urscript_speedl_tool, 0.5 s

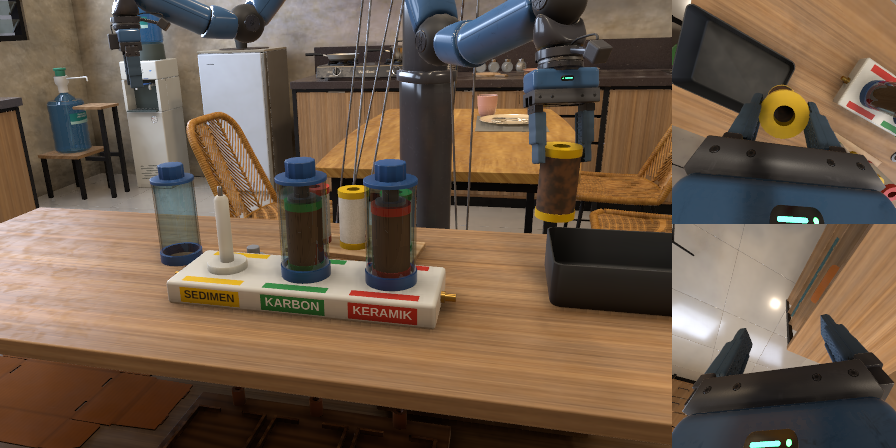R -502 115 1490, 0 100 0, 39 0 -92, 94. L 326 195 857, 0 97 -26, -100 -1 -3, 56. Base. Camera 409, -1 32 95, 100 4 0

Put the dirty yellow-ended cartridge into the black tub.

speedl(in_tool([0.000, 0.000, 0.000, 0.00, 0.00, 0.00]), a=5) # right
rq_move(0) # right
speedl(in_tool([0.029, -0.192, 0.065, 0.10, 0.05, -0.33]), a=5) # left
rq_move(128) # left
set_base([0.000, 0.000, 0.000])
